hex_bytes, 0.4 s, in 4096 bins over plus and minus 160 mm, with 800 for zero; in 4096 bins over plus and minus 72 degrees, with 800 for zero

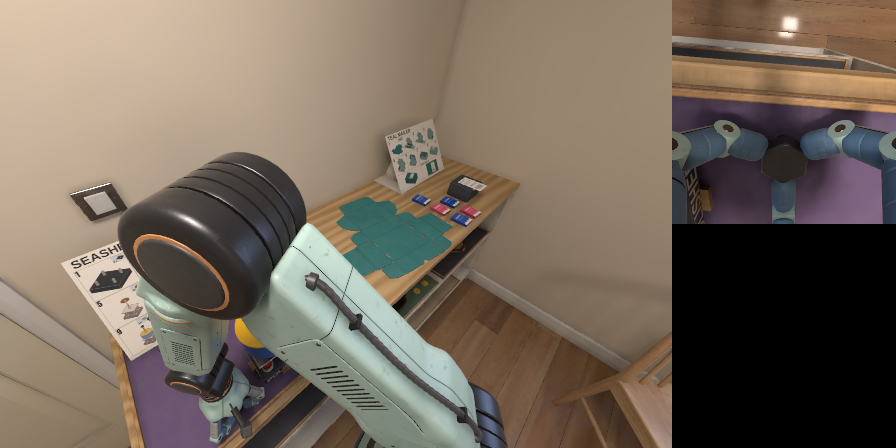R -227 699 175, 1 100 0, -96 1 -28, 27, tips 0 -21 132, 19 10 132, -19 10 132. Base. Camera 1571, 0 64 77, 100 0 0

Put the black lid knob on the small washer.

7FF7FF760800800800EC28008117ED7D97F27E381A7F17EF800800800
